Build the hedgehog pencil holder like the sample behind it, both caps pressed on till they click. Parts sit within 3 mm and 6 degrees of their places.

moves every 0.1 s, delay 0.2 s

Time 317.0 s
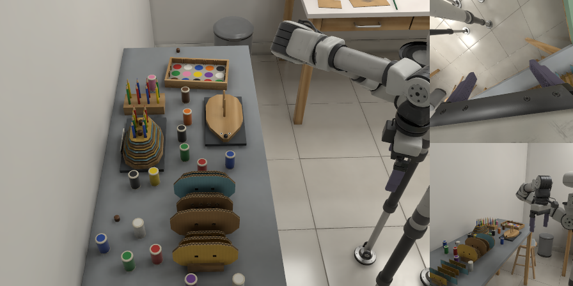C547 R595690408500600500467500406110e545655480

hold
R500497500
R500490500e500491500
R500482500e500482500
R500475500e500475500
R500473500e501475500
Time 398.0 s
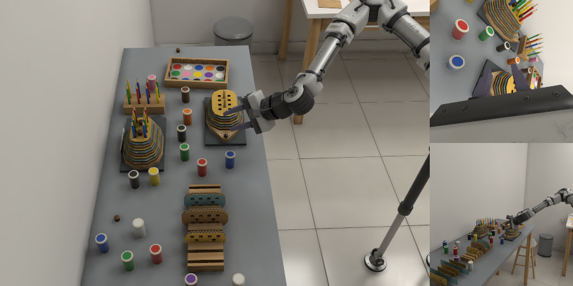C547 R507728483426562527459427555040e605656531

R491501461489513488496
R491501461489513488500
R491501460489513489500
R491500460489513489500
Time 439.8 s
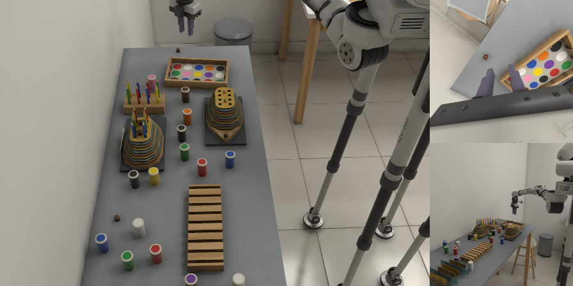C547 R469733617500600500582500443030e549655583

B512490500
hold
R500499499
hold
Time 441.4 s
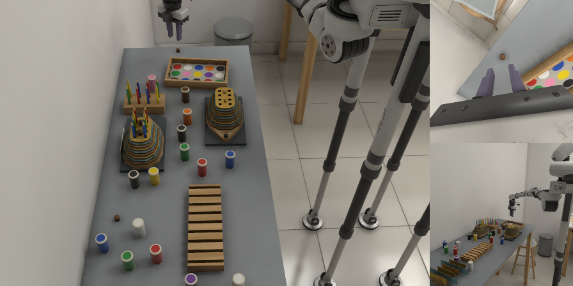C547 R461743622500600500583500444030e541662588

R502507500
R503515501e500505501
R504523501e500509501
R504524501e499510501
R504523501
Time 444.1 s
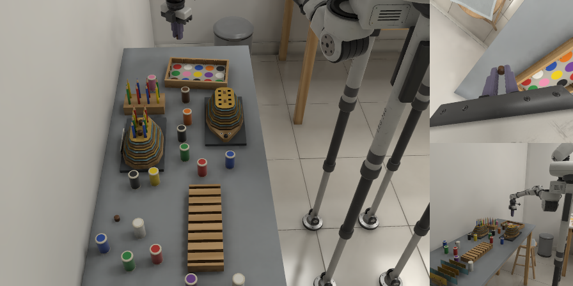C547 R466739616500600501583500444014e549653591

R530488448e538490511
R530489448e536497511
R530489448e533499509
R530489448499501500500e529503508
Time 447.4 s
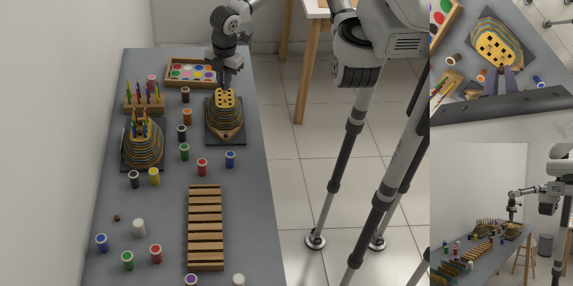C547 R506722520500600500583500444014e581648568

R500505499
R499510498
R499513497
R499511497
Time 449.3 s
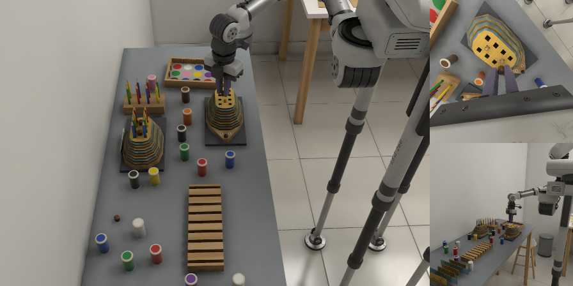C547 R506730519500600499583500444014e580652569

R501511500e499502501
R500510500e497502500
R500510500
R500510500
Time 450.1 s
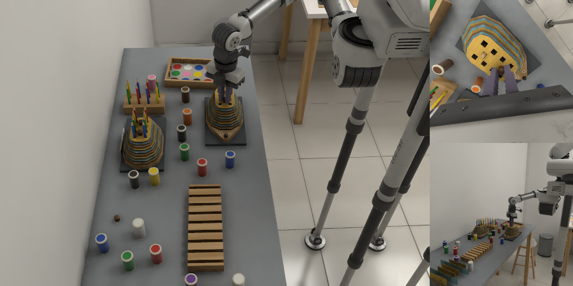C547 R507736520500600500583500444014e579655569

R500507500
R500502500499500500509
R500501500
hold
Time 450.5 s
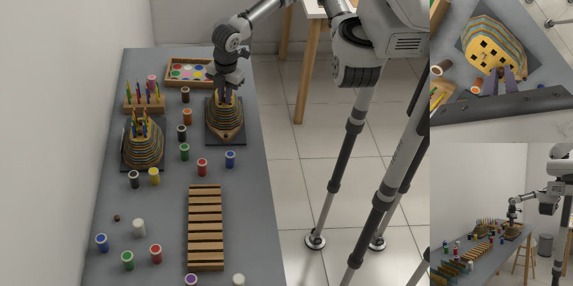C547 R507736520500600499583500444014e579655569

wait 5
R500501500500500500509
hold
R500500500
R500499500
R500497500
R500495500
R500494500
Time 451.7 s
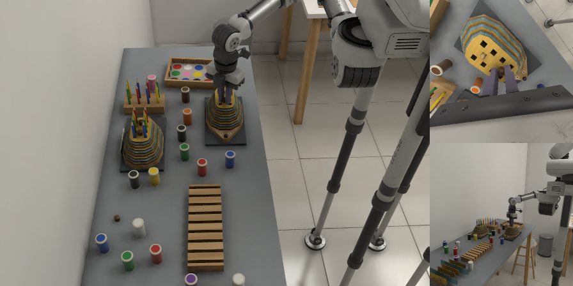C547 R507736520500600499583500444015e580656569

R500493500500500500509
hold
hold
hold
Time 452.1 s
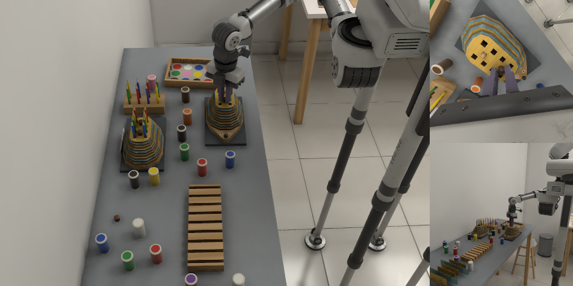C547 R507735519500600499583500444015e580655569

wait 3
R500498501500500500511
hold
hold
R500499500
hold
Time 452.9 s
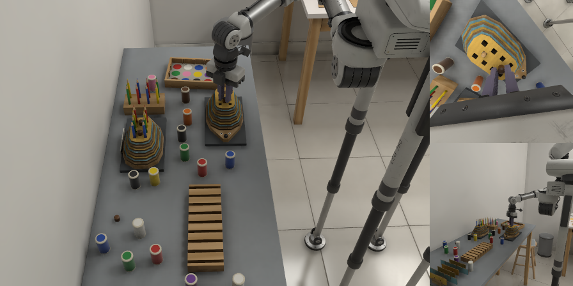C547 R507734520500600499583499444015e580655569

hold
R500495500
R500484500e502489497
R495479494500501500500
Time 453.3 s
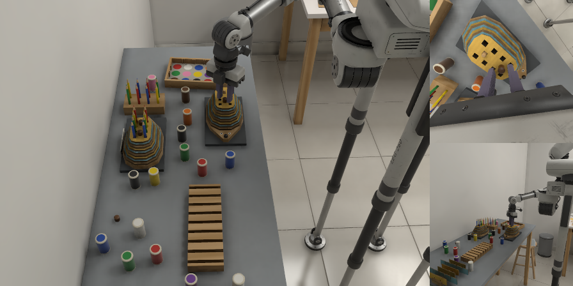C547 R507734520500600499583499444026e580654569

R487481483500504500500
R477489470500507500500
R470498460500509500500e448495487
R466505454500510500503e440497482
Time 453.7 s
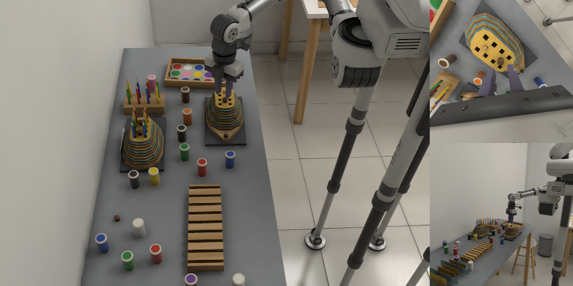C547 R503727516500600499581500441026e573650567

R465507453500511500500
R465506453500511500500
R465506453500511500500
R465506453500510500500e448505469
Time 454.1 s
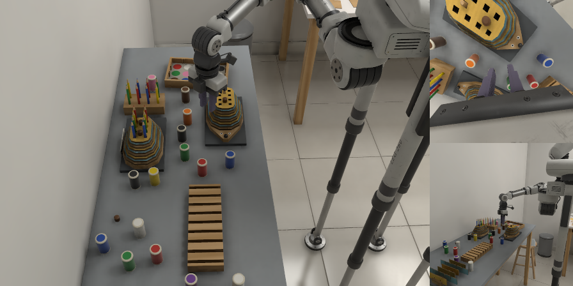C547 R490728498500600499572500430027e549650559

R465507453500510501500e451504465
R464506454500511501500e454504462
R465506453500511501500e457507460
R465506453500511500500e460508458
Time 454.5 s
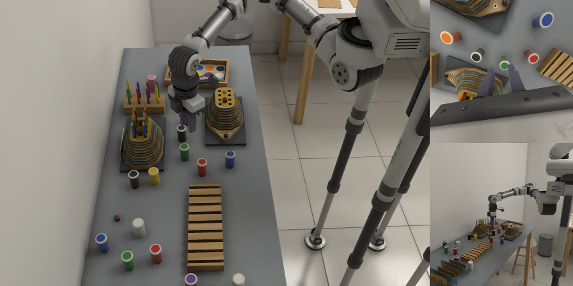C547 R476731479500600500561500420029e529652546

R465506453500510500500e464511458
R464506454500510501500e466511454
R465506454500511501500e470511453
R465506454500511501503e473512451
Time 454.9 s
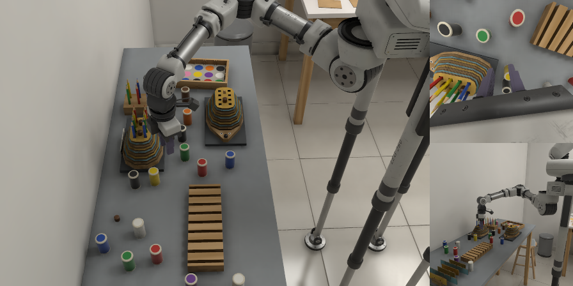C547 R461733460501600500548500412029e513656528

R464506454500511501500e476513448
R464507454500510501500e479514445
R465507454500510501500e483515443
R467506457500510501500e487515443
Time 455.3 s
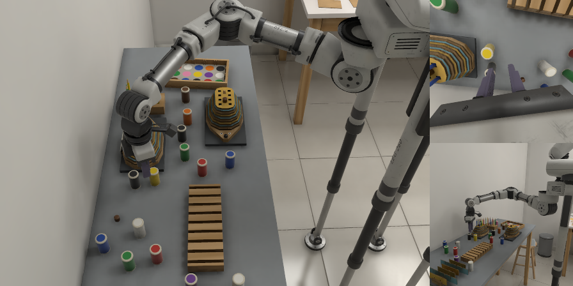C547 R447736441500600500534500406031e503662507

R471508462500509501500e491515445
R478511472500507501500
R486516484
R493515494
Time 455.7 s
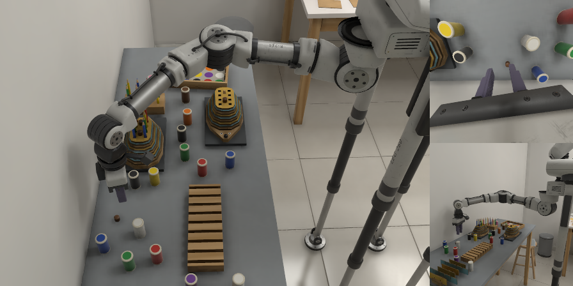C547 R434739425500600501521500402032e498668485

R497509499
R499502500500500500500
hold
hold
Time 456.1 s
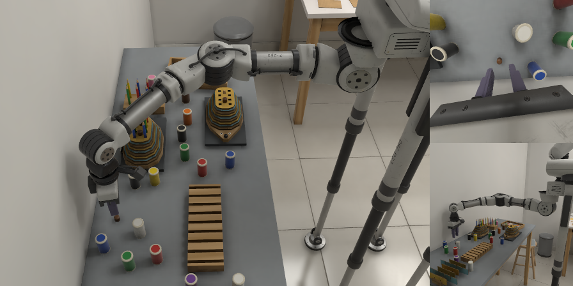C547 R432743422500600500519500402032e498671481

R499511502
R498521503
R498529503
R498527502
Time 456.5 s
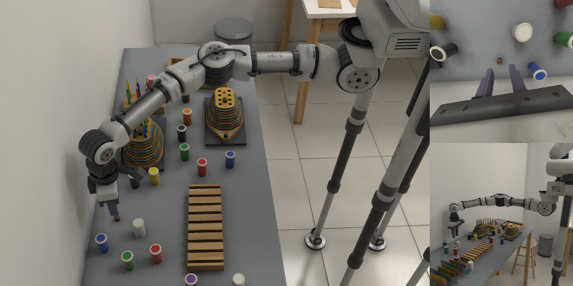C547 R431746422500600501519501402032e498673481

R499524502
R499519501500500500479e501508497
R500512500
R500505500
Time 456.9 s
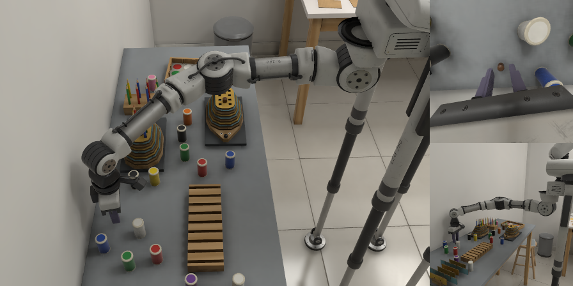C547 R431756423500600501519500402032e498679480

hold
hold
hold
hold
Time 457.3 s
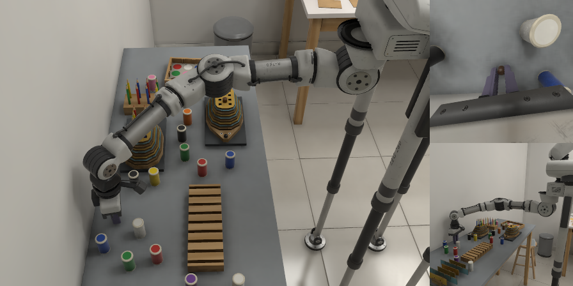C547 R431758423500600501519500402014e498679479

hold
R500490500
R500478500
R500464500
R501457501
R505452508e502471517
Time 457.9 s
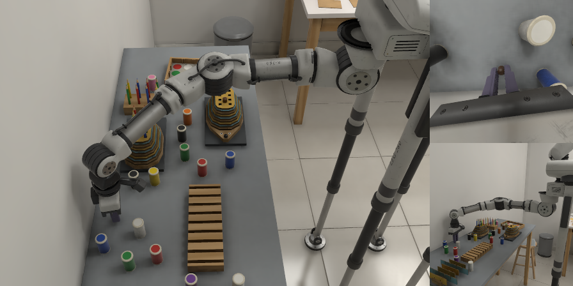C547 R431753423500600501519500402014e498676481

R511454516e504467528
R520467530e507471545
R528482541e511477557
R532493547e516482562
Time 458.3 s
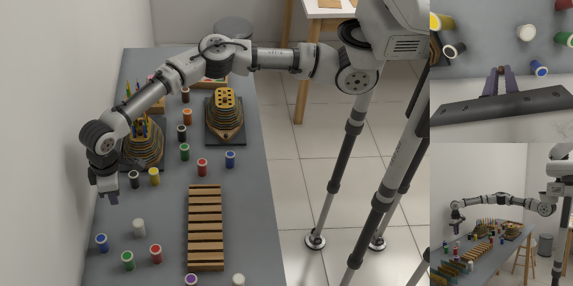C547 R434734427500600500519501402014e499664492

R533495548e519484559
R534496548e522486555
R534495548e526486553
R533496548e529487550
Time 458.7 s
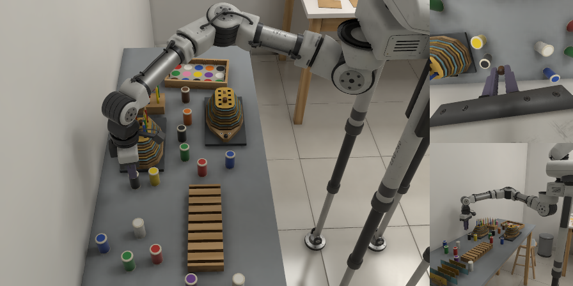C547 R447731446500600501519501402014e507657515

R533495548e532487548
R533495548e534488545
R533496548e537489543
R533496548e540490541
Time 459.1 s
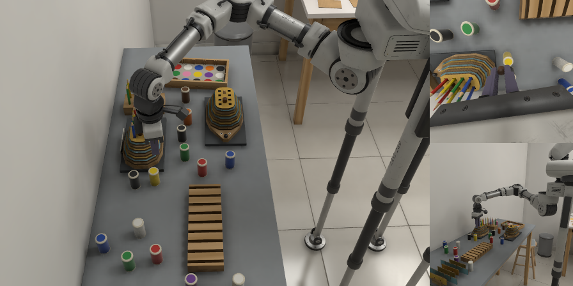C547 R460729465500600501519501402014e520651534

R533495547e543491539
R533495547
R533496548e547508538
R533495548e550512537
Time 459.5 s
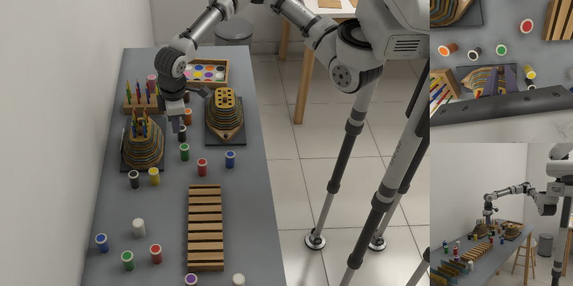C547 R474727484500600500519501402014e536648550

R533495548e552506531
R533495548e554497524
R533496548e556495520
R533495547e555498516
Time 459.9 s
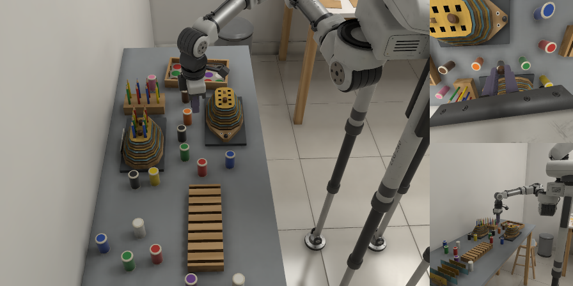C547 R487725503500600500519500402014e558650562

R532495546e555499513
R530498542e551501509
R525501536e541502505
R517508524e526504503
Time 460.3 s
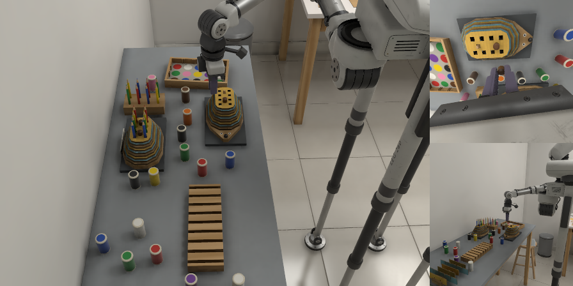C547 R501723522500600500519501402014e580650568

R509514513e511506502
R503512504
hold
hold
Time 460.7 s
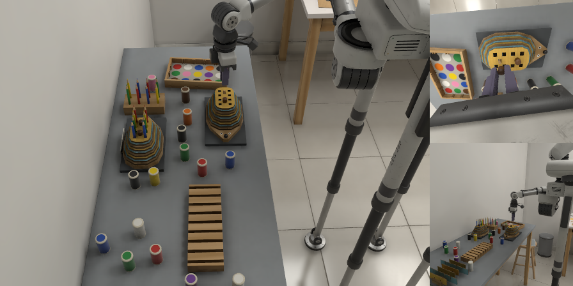C547 R507727530500600501519501402014e587652569

hold
R499508501499500500490
R499516501
R499517501
